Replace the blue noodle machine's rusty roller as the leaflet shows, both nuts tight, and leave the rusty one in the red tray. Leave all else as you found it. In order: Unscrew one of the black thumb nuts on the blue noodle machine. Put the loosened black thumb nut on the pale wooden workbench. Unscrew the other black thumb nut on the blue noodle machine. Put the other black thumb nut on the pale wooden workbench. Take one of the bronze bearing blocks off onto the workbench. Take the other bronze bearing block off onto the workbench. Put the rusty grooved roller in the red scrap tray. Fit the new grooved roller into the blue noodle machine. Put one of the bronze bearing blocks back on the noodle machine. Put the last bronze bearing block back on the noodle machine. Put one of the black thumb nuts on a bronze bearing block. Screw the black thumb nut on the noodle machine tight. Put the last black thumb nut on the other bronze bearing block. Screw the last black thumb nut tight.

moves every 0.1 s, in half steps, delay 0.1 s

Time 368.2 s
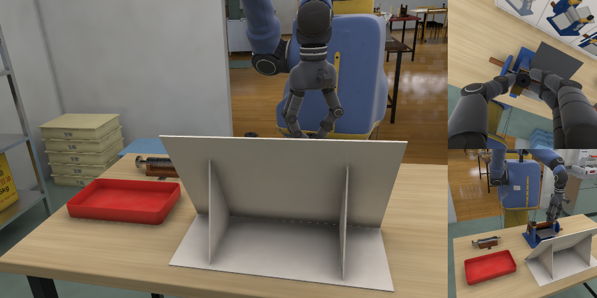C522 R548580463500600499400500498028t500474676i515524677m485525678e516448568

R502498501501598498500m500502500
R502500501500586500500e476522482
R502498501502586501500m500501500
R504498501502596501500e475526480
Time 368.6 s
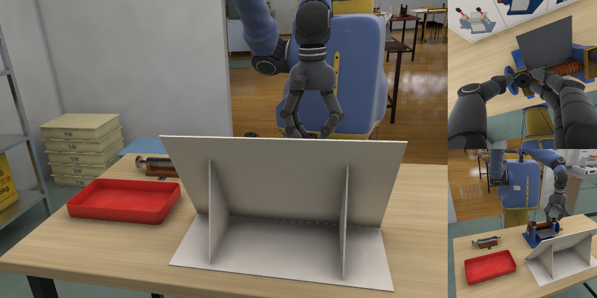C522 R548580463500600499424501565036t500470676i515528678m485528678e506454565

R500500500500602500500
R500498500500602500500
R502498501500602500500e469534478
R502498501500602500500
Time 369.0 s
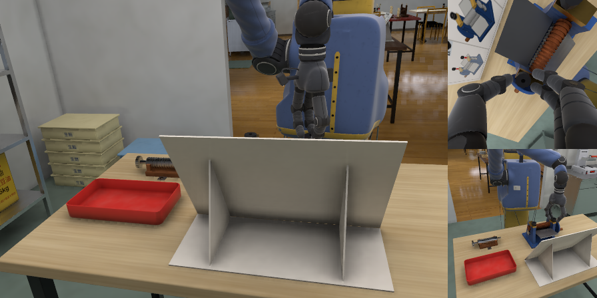C522 R548580463500600500492500600036t500470676i515528678m485528678e498460562

R501498503500600500500
R501500503502600501500e475534480
R501498503503600499500
R504498501500598500500e478532483
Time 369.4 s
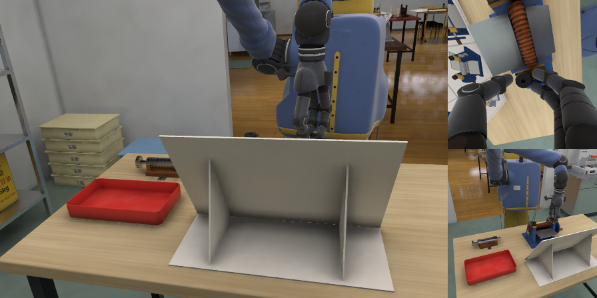C522 R547580463500600500557500582036t500470676i515528678m485528678e491467558

R501498503500598500500
R503498503500596500500e483532482
R503500503500596500500
R503498503500596500500e484530483
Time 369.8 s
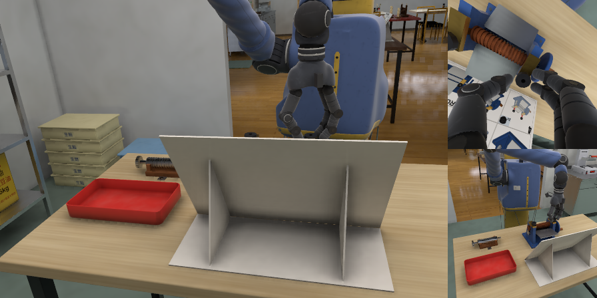C522 R548580463500600499599500511036t500470676i515528678m485528678e486473555

R501498503503596499500
R503498503501596498500e486530483
R504500501500596500500
R505498504500594500500e492526485
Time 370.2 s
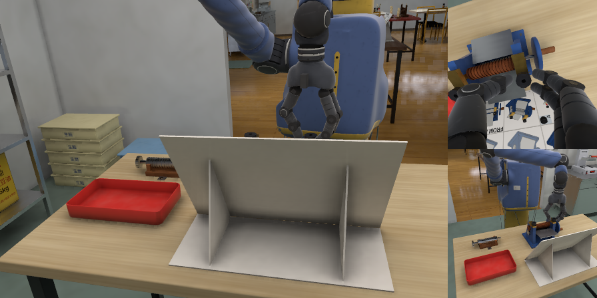C522 R547580464500600500580500440036t500470676i515528678m485528678e482480552

R504498501500590500500
R504498501500584500500e503502497
R504498501500556500500e511484505
R505496504500520500500
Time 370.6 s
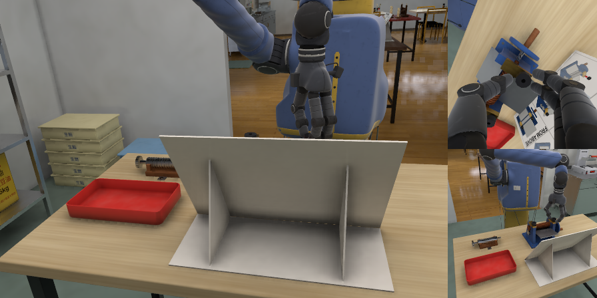C522 R548580464500600500532500405036t500470676i515528678m485528678e481483551

R504498501
hold
Rt500502500i500497500m500497500
Rt500504500i500495500m500495500
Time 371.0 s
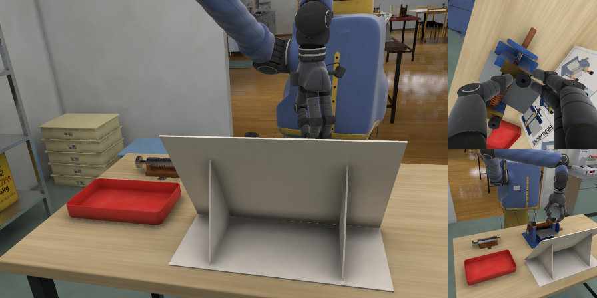C522 R548580464500600500523500403036t500470676i515528678m485528678e482481551

Rt500504500i500495500m500495500
Rt500504500i500495500m500495500
Rt500504500i500495500m500495500
Rt500504500
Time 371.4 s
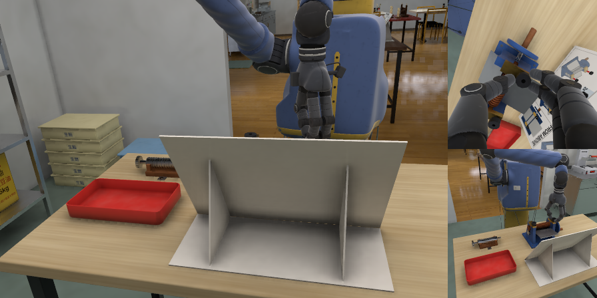C522 R548580464500600500524500403025t500475676i515523678m485522678e482481551

Rt500502499i500498499m500498499
Rt500511495i500490496m500491496
R501498503500498500500t500520492i500484494m500484494
R502496501500482500500t500522491i500483493m500483493e514478509
R502496501500458500500t500522490i500482493m500482493
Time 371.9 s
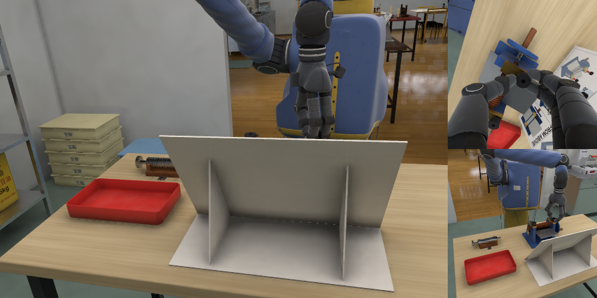C522 R548580464500600500524500403020t500477675i515520678m485520677e481481551

R502496501499434502500
R502496501500414500500t500521491i500483494m500483494
R502494501500406500500i500484494e517474512
R503494499499404502500
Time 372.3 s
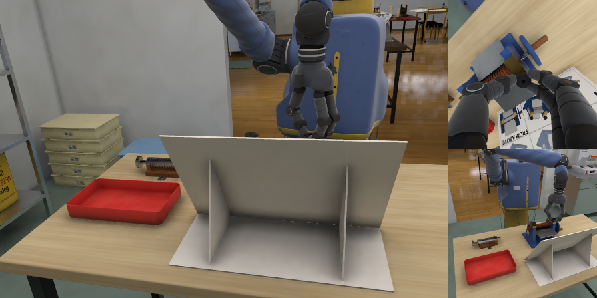C522 R548580464500600500566500425018t500479675i515519677m485519677e485476554

R503496499499404502500
R503496499500402500500t500520492m500484494e524472512
R503494499500402500500i500485495m500485494
R503494499499402502500t500519493i500486495
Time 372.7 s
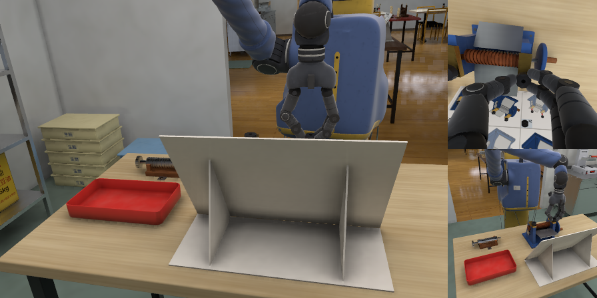C522 R547580463500600500599500490018t500478675i515519677m485519677e490469557

R504494499497400501500m500486495e529472513
R504496499497400501500t500518493i500487495
R504494499499400502500t500517493m500487495e536472513
R504494499500400500500t500516494i500488496m500488496
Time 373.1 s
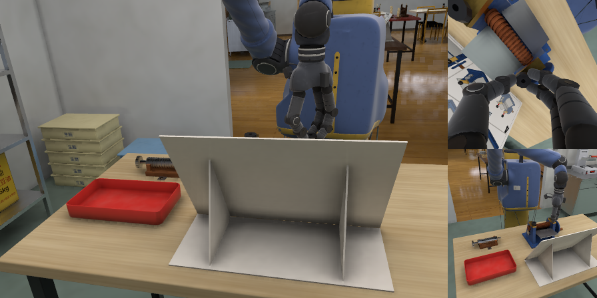C522 R547580463500600500578500562019t500478676i515519677m485519677e496462560

R506494500500398500500e538470514
R506494500499396502500t500515494i500489496
R506496500497394501500m500489496
R506494502498394499500t500514494
